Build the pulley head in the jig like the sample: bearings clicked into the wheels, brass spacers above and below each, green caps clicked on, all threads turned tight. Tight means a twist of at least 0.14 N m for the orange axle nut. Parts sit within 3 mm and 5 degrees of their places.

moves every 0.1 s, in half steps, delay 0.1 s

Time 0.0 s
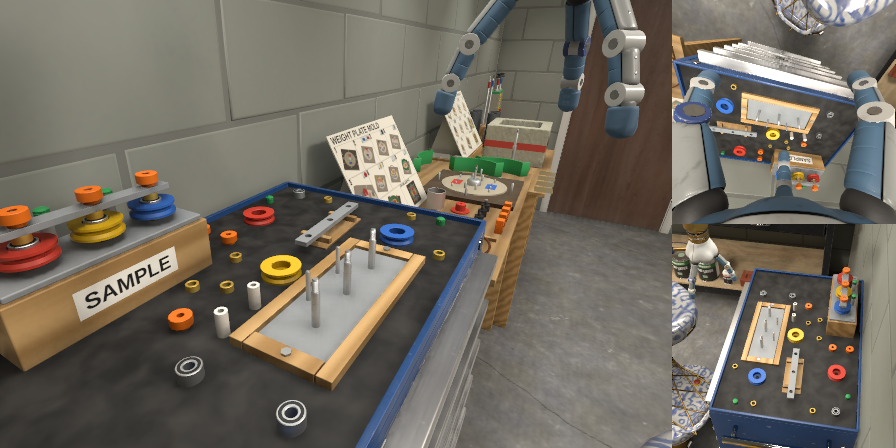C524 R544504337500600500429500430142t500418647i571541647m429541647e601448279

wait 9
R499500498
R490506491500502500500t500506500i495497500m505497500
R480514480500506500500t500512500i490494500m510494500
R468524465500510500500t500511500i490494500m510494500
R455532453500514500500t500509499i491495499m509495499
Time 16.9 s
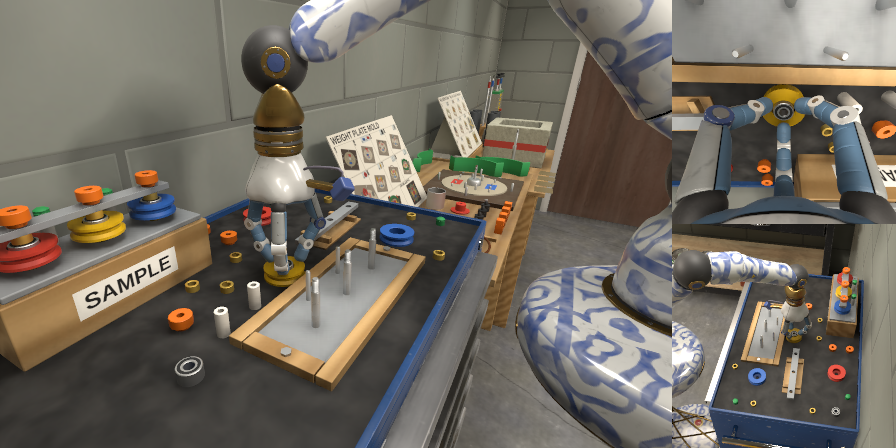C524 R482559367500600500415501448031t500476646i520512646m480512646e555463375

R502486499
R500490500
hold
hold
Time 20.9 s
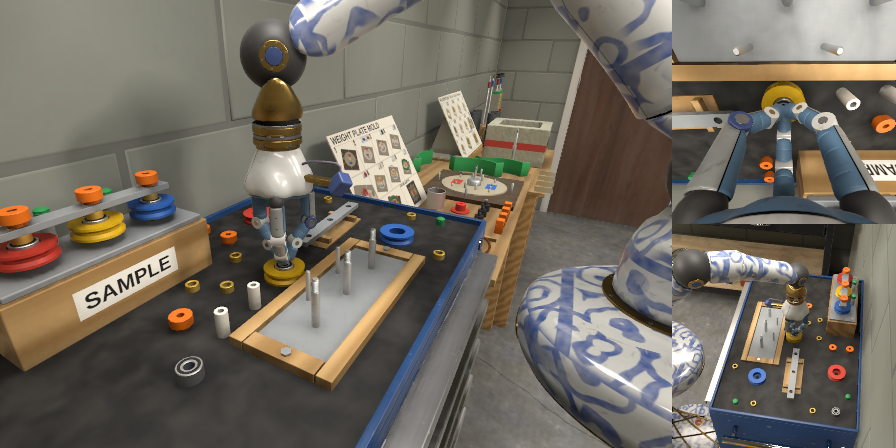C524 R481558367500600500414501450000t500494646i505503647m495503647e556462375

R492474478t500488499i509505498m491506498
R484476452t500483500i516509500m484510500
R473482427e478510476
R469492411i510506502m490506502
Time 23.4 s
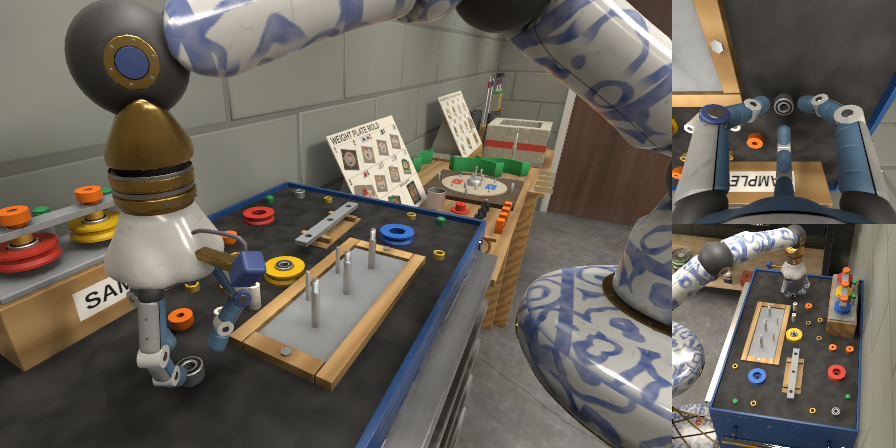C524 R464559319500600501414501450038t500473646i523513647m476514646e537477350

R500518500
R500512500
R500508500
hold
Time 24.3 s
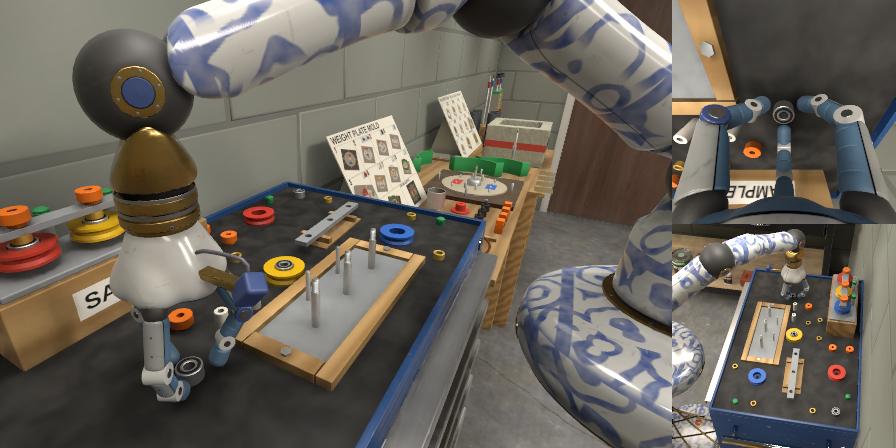C524 R464563319500600501414501450034t500475646i522512647m478513647e536478350

Rt500504500i496498500m504497500
Rt500504500i496498500m504497500
Rt500504500i496498500m504498500
Rt500504500i496497500m505498500
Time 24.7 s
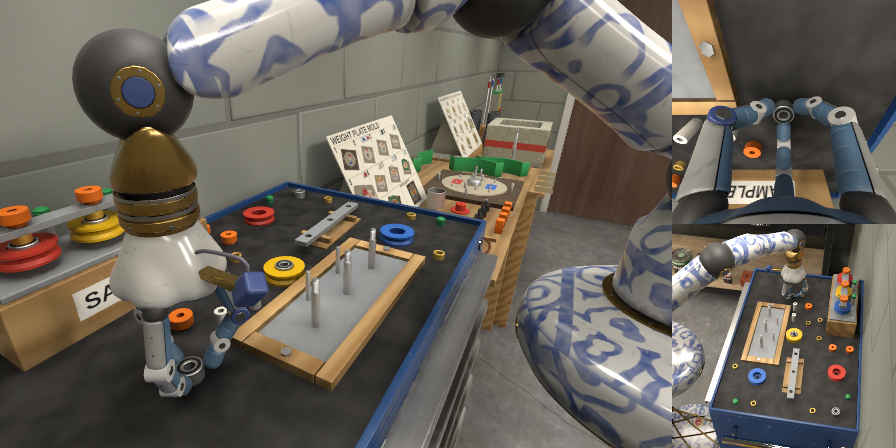C524 R464562319500600501414501450024t500480646i517510647m482510647e536478350

Rt500499500i496497500m501500500
Rt500502499i497498498m503498498
Rt500505498i493497496m507495496
R500496500t500504498i496499497m506497497
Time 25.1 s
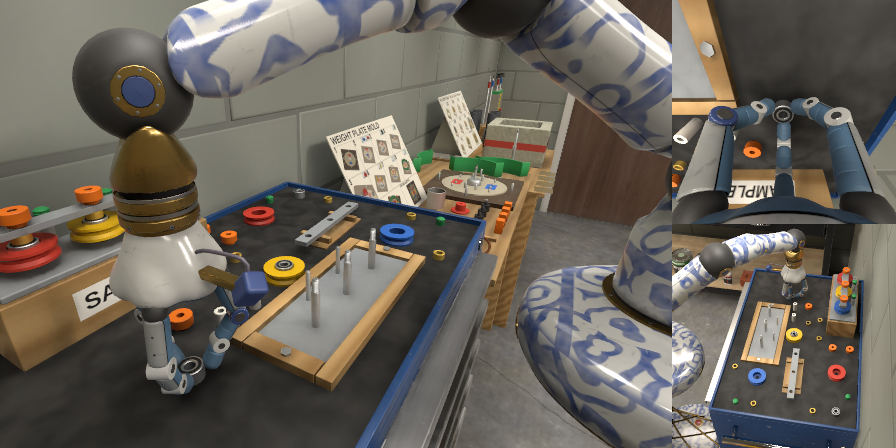C524 R464562319500600501414501450022t500480646i515508647m483509647e536478350

R500486500i496499498m505497498
R502470506t500503499
R506452515
R512448538
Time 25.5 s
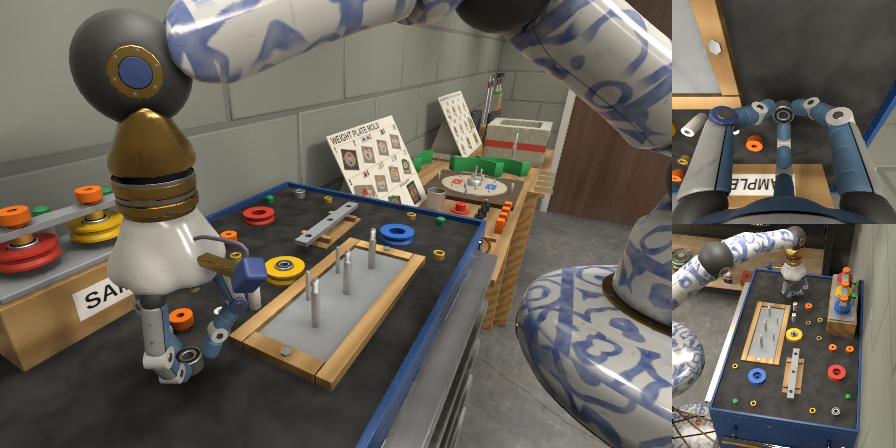C524 R464558320500600501414500449021t500481646i515509646m483509647e537477351

R521456567501500502500
R527474590e536462557
R527488601t500504498i495498498m506496497
R522498605
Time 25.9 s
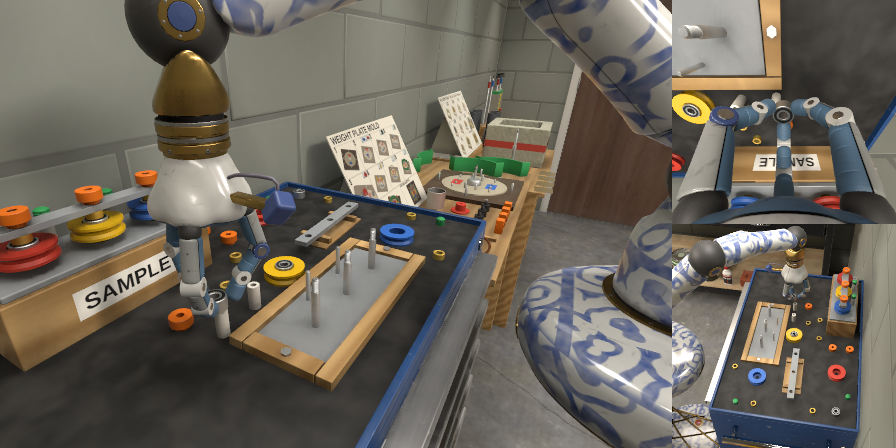C524 R469551335499600501414499450021t500481646i515509646m483509647e543469358

R517502607
R508502606500500500500i494498498m506495497
R496504608
R489504607503500501500m507495497
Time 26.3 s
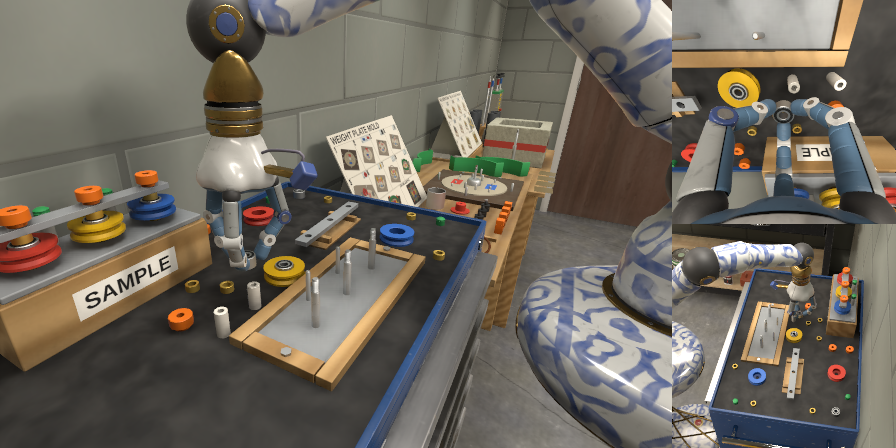C524 R471551357499600500414499449021t500481646i515509646m483509646e549466369

R484504606t500505499
R484502604
R481504608
R481504608501500502500
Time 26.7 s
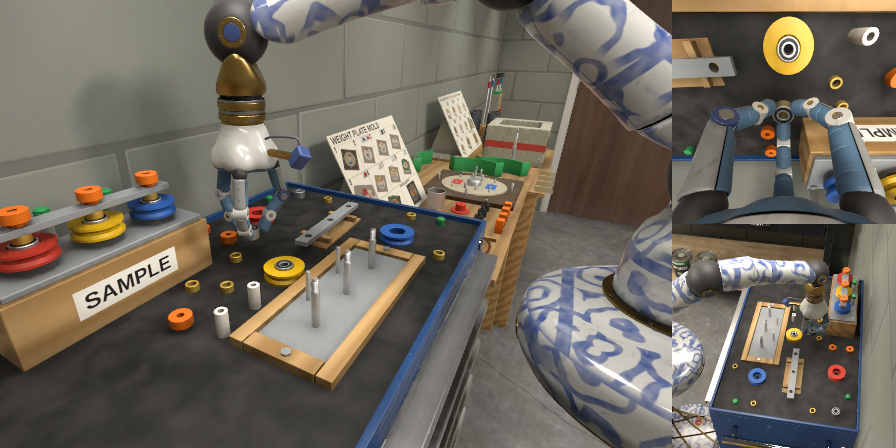C524 R468552379499600501414499449021t500481647i515509646m483509647e549470377

R482504605
R482502605
R480502606503500501500
R483504596
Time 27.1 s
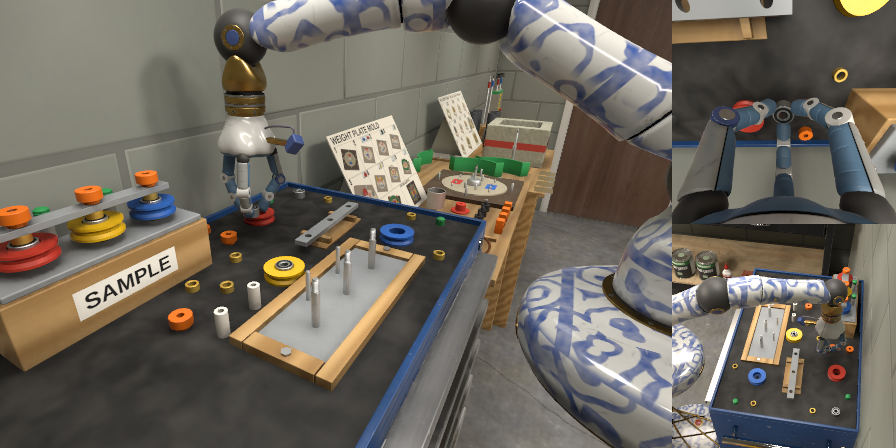C524 R464553401498600501414499449021t500481647i515509646m483509647e545479385

R487502578
R491502557
R493500537
R495500521
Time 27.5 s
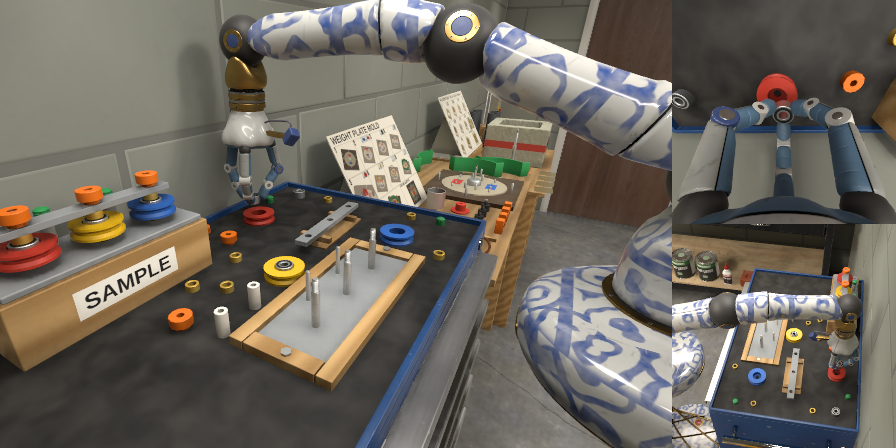C524 R462553416498600501414499449021t500481647i515509646m483509647e540491389

R497500510501500502500
R500500504
hold
hold
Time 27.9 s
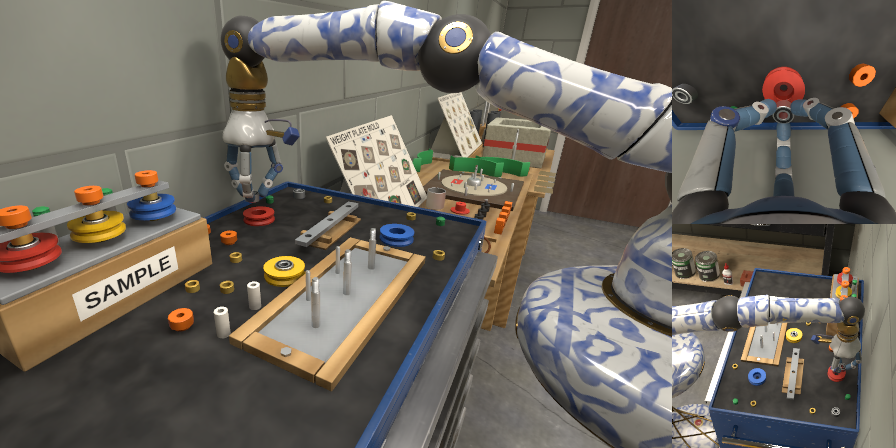C524 R461553418497600501414498449021t500481647i515509646m483509647e539494389

R500500500
hold
R502504499503500503500
R507512495505500507500
R514514492506502511500
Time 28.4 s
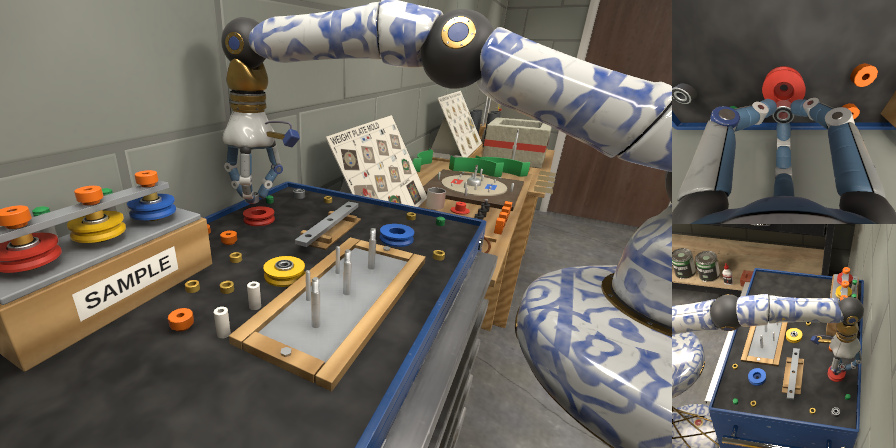C524 R461554418496600503414498449021t500481647i515509646m483509647e540493389

R516516492511500517500
R514514491512500521500
R512512491510500520500e543448505
R509510495507500512500e530470506
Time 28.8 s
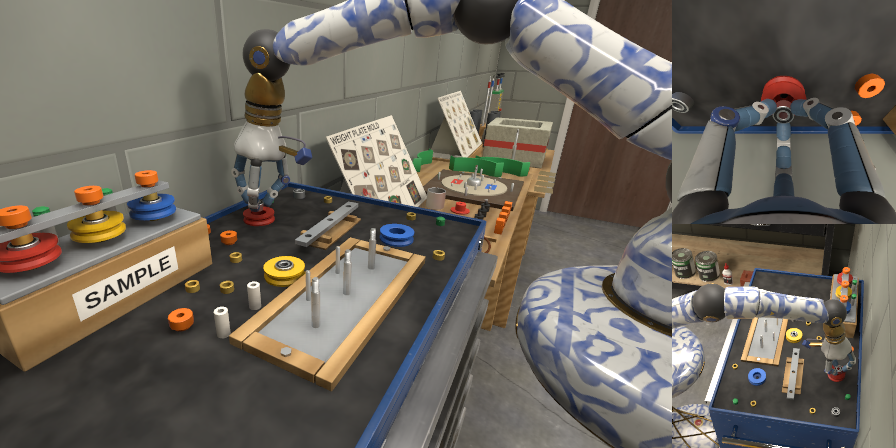C524 R464557417484598510414491449021t500481647i515509646m483509647e549479391

R507506497503500507500e518482502
R505502496501500502500
R506500498496500495500
R504500499495500491500t500505497m507496497
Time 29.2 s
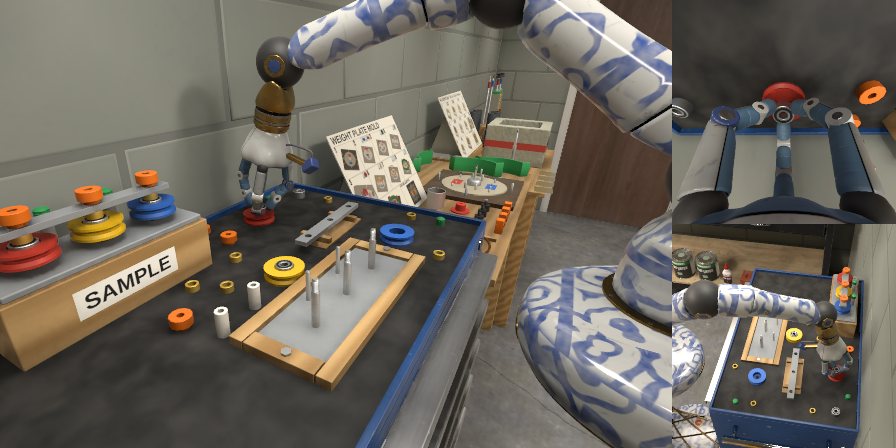C524 R465559416480597512415489449021t500481647i515509646m483509647e554474391

R502500499494500489500
R500502500492500486500
R498502501492500484500
R496504501489500483500
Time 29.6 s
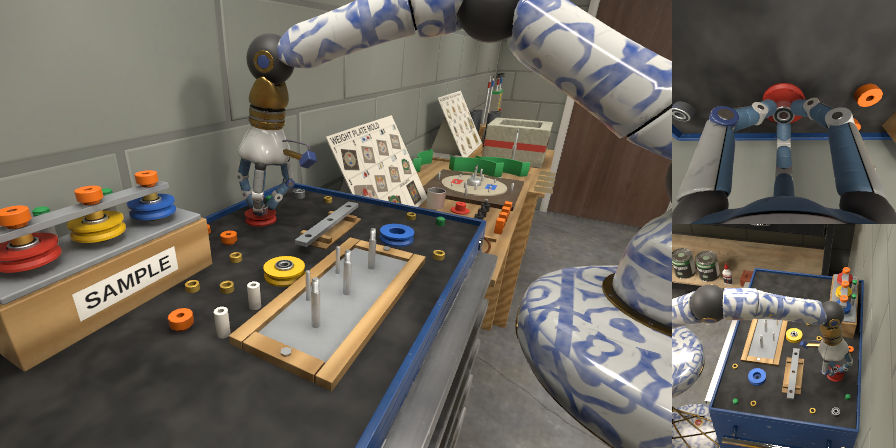C524 R465559416488599507414494449020t500482646i515509646m483509647e551478392

R496502501489500481500
R498502501492500484500
hold
R500500500499500498500
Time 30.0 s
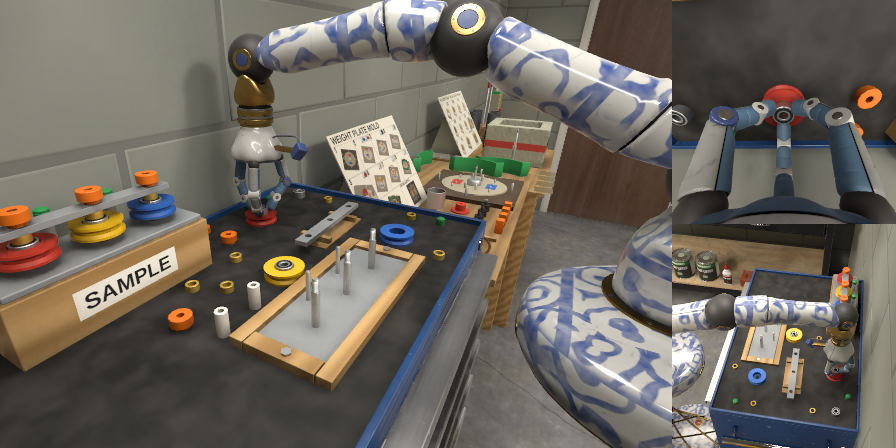C524 R465560416500600501414500450020t500482646i515509646m483509647e543489391

hold
hold
hold
R500500500500496500500t500503499i497498499m505497498
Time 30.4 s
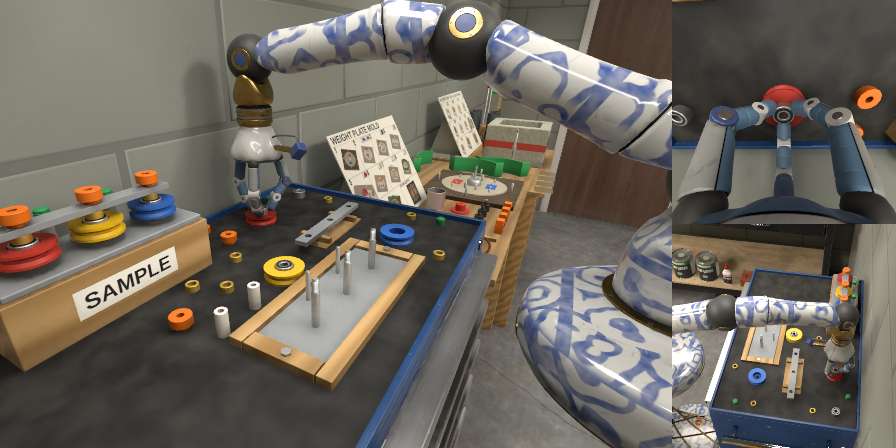C524 R465559416500600501414500450020t500482646i515509646m483509647e542490391

R500500500500494500500t500501500i499500500m501499500
Rt500499500i501500500m499500500
Rt500499500i501501500m498501500
Rt500498500i502501500m498501500
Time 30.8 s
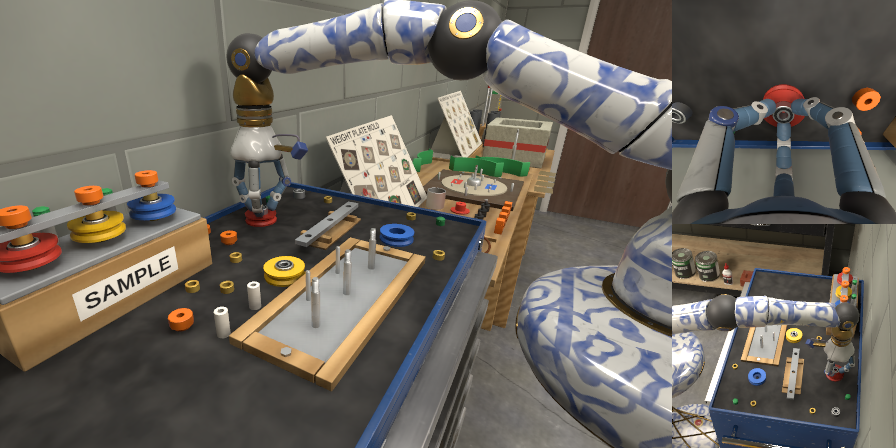C524 R465559416500600501415500447023t500480646i516509647m483510647e542490391

Rt500497500i502502500m498501500
R501496502i503502500m497502500
R501494502i504502500m496502500
R498488501500502500500i504502500
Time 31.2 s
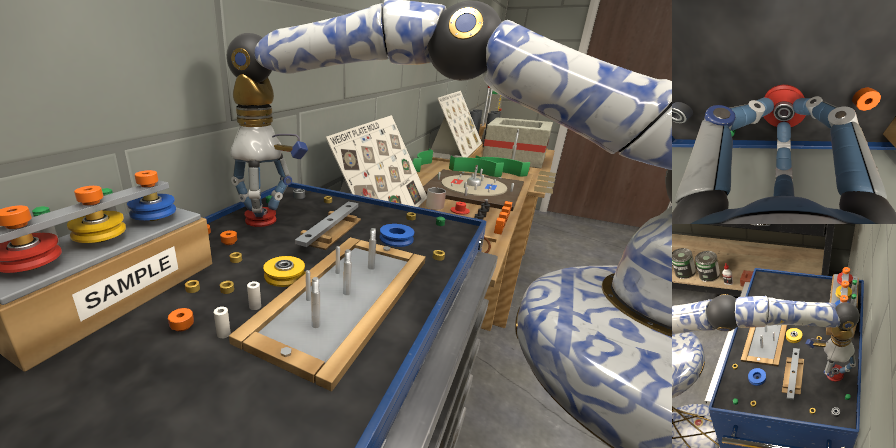C524 R465559416500600500415500447028t500477646i518511647m480511647e542490391

R498486501500504500500t500499500i502501500m499501500
R500488500500504500500
R500492500t500499500
R500494500
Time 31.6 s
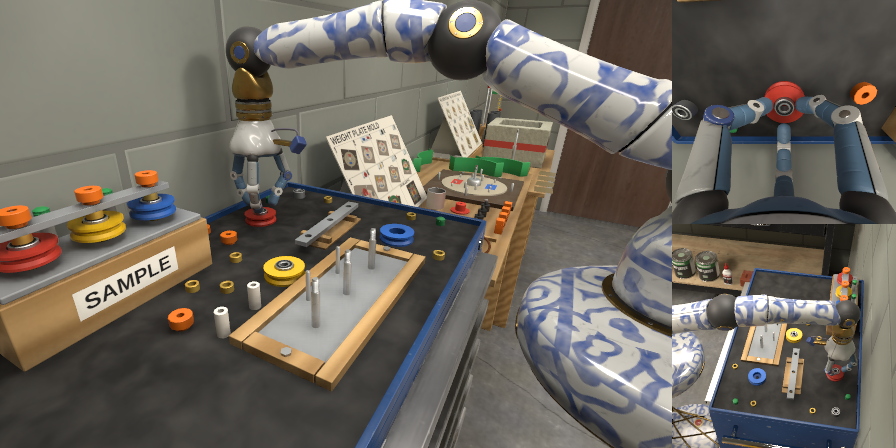C524 R465557416500600501414500449032t500477646i521512647m478513647e542490391

Rt500499500
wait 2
Rt500504500i496498500m504497500
hold
Rt500504500i496498500m505497500
